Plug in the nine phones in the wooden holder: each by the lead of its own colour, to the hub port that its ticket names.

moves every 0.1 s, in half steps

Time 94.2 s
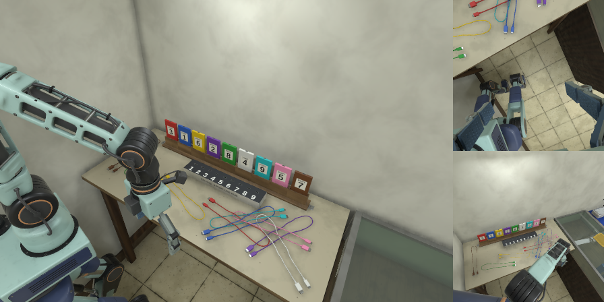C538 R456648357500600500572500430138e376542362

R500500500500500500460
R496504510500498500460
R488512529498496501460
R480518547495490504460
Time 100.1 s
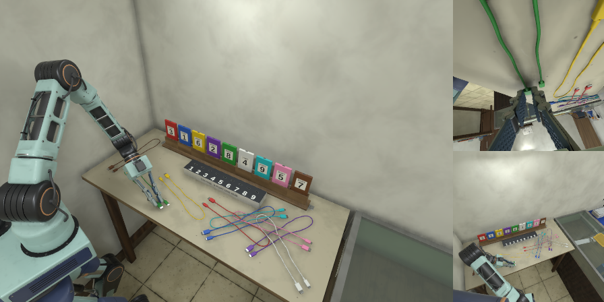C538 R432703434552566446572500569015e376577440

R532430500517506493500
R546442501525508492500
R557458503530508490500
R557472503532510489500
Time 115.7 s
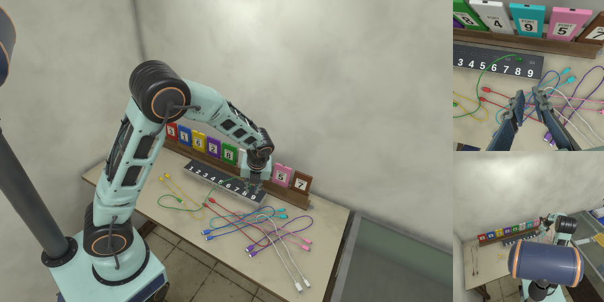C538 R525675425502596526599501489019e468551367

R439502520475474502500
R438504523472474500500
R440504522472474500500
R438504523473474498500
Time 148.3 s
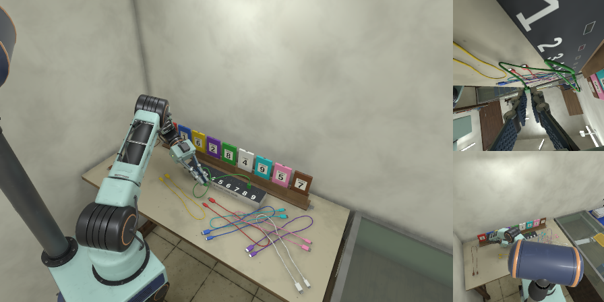C538 R478691450558539429577501564011e442604436

R503542503491528493500
R504544500494520496500
R502528499
hold
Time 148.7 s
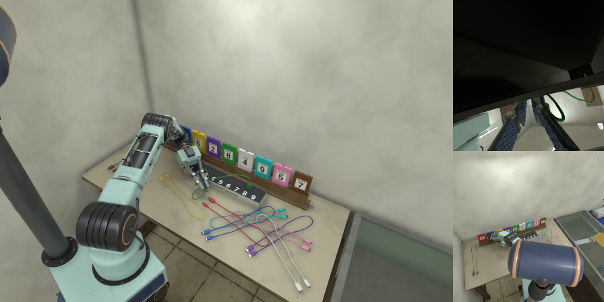C538 R478699451548533419586501551011e444620439

hold
R501500502500500500500
hold
hold
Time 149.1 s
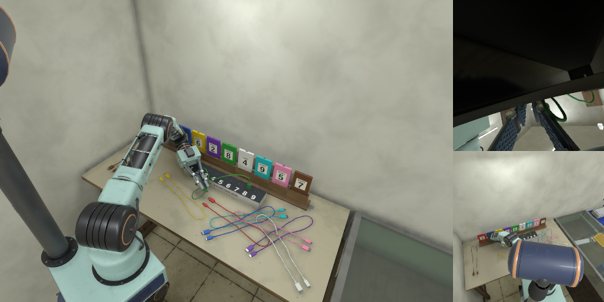C538 R478699451548534419586500551011e443620439

R500524500
R500548500
R500546500
R501540497
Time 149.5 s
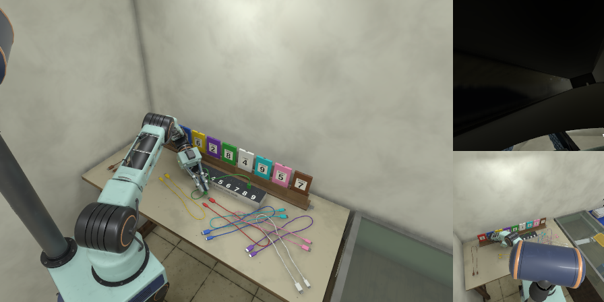C538 R478704451546542422586501551011e445619439

R500530496
R500524494477502486500
hold
hold
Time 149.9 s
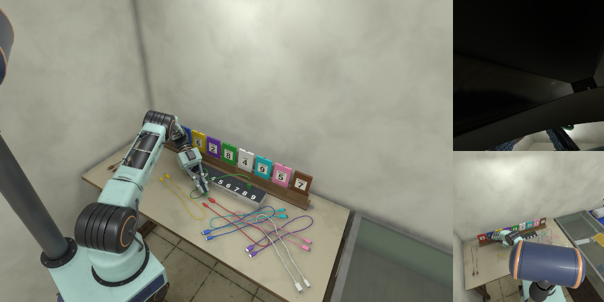C538 R478705451546545423586500551011e446618438

hold
hold
hold
hold
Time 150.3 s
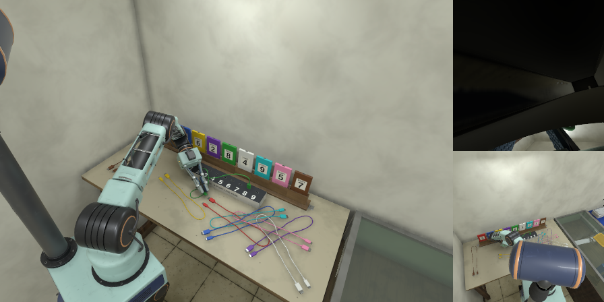C538 R478705451546545423586500551011e446617438

hold
hold
hold
hold
